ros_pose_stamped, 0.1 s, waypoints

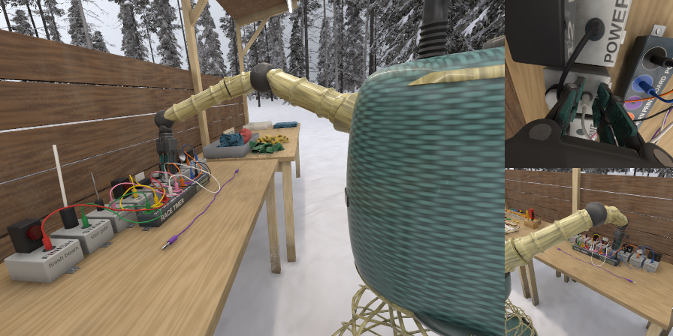R 943 -372 92, 1 14 -99, -100 10 1, 25. Base. Camera 251 591 368, 28 -92 -26, -96 -26 -9
pose: {position: {x: 0.9434, y: -0.3715, z: 0.0918}, orientation: {x: -0.669, y: 0.739, z: 0.051, w: 0.051}}
gripper: {position: 0.0247}
base: {forward: 0.0000, left: 0.0000, turn_left: 0.000}

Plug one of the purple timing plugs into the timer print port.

pose: {position: {x: 0.9395, y: -0.3947, z: 0.1488}, orientation: {x: -0.669, y: 0.740, z: 0.051, w: 0.050}}
gripper: {position: 0.0297}
base: {forward: 0.0001, left: 0.0000, turn_left: 0.001}
